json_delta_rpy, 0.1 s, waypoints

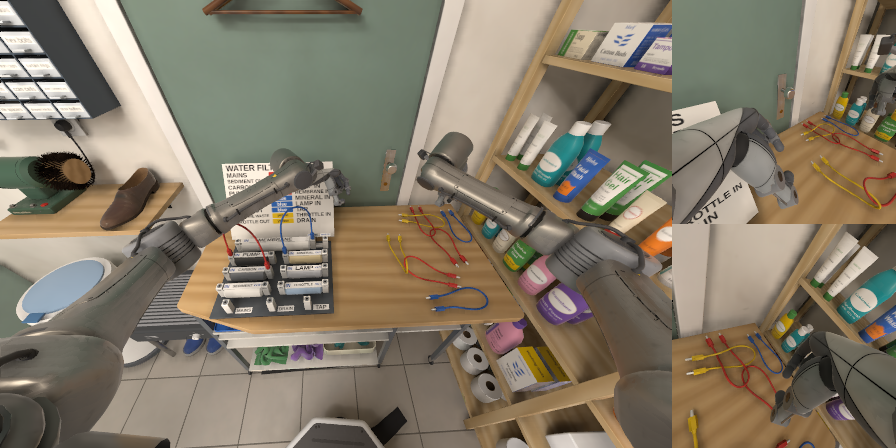R 749 -322 1071, -3 5 -100, 53 -85 -5, 11, tips 17 32 122, 18 70 123, 7 47 80, -11 43 71. L 748 7 1079, -18 -58 -79, -95 32 -2, 19, tips 16 -26 122, 17 -76 124, 7 -47 80, -11 -44 71. Base. Head 3 43. Camera 140 5 1535, 72 4 -69, 6 -100 0

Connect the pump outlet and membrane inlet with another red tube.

{"right": {"position": {"x": 12.2, "y": -39.1, "z": -47.6}, "rotation": {"roll": -0.8, "pitch": -0.4, "yaw": -1.1}, "thumb": {"thumb_x": 0.1, "thumb_y": -0.1, "thumb_z": 0.0}, "index": {"index_x": 0.0, "index_y": -0.4, "index_z": -0.1}, "middle": {"middle_x": 0.0, "middle_y": 0.1, "middle_z": -0.1}, "ring": {"ring_x": 0.0, "ring_y": 0.0, "ring_z": 0.1}}, "left": {"position": {"x": 14.7, "y": -48.9, "z": -16.1}, "rotation": {"roll": 0.0, "pitch": -0.4, "yaw": 0.4}, "grip": 0.20, "thumb": {"thumb_x": -0.4, "thumb_y": 0.7, "thumb_z": 0.2}, "index": {"index_x": 0.1, "index_y": -0.5, "index_z": -0.3}, "middle": {"middle_x": 0.0, "middle_y": 0.0, "middle_z": -0.2}, "ring": {"ring_x": 0.0, "ring_y": -0.2, "ring_z": -0.2}}, "head": {"pan": -0.4, "tilt": 0.1}}
